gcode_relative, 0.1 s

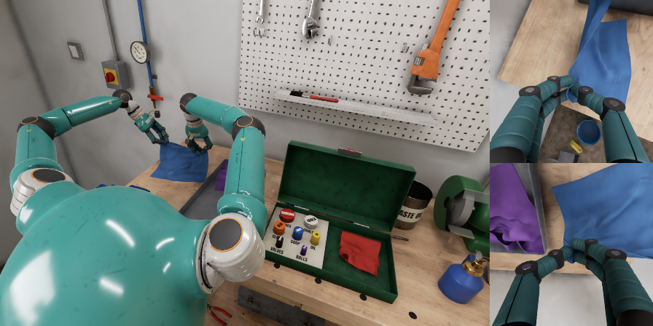R 593 88 112, 27 -1 -96, -5 100 -2, 0, tips 0 -7 143, 12 7 145, -12 9 145. L 608 275 109, 26 -50 -83, -96 -23 -16, 0, tips 0 5 143, 12 -4 145, -12 -4 145. Base. Camera -237 -329 665, 81 22 -55, 30 -95 5

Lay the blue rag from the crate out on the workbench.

T1 G91 G1 X5.6 Y-0.1 Z-4.3
T2 G91 G1 X5.8 Y-0.2 Z-5.3
